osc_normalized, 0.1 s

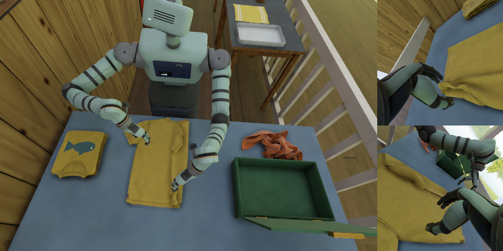R 479 -113 922, 0 0 -100, 41 91 0, 48, tips 13 9 104, 18 70 105, 3 70 105. L 660 86 901, 0 0 -100, -65 76 0, 48, tips 12 -9 104, 18 -70 105, 4 -70 105. Base. Camera 875 85 1697, -53 2 -85, -5 100 5

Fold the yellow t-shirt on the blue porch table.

[-0.020, 0.051, -0.002, 0.005, 0.004, 0.024, -0.16, 0.000, 0.000, 0.000, 0.000, 0.000, 0.000, 0.000, -0.008, 0.000, 0.006, -0.010, 0.003, 0.001, 0.001, -0.024, -0.14, 0.000, 0.000, 0.000, 0.000, 0.000, 0.000, 0.000, 0.000, 0.000, 0.000, 0.000, 0.000]
